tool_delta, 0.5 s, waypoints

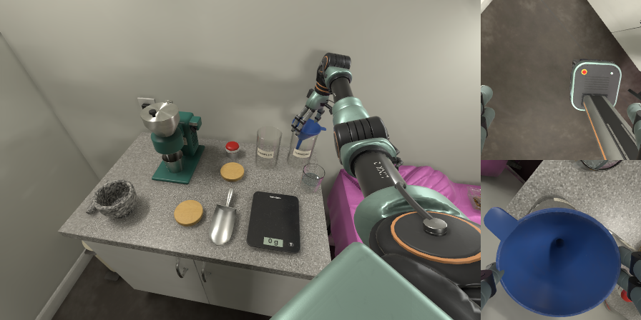R 257 475 702, -15 99 7, -79 -7 -61, 106, tips 0 -65 146, 12 59 147, -12 58 147. L -417 352 -60, 0 100 0, 81 0 58, 126, tips 0 75 145, 12 -74 147, -12 -74 147. Camera 1543, 0 69 73, 100 0 0

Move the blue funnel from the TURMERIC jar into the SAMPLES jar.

R479515404500500500485t500507501i500495500m500495501 L500500500500500500500
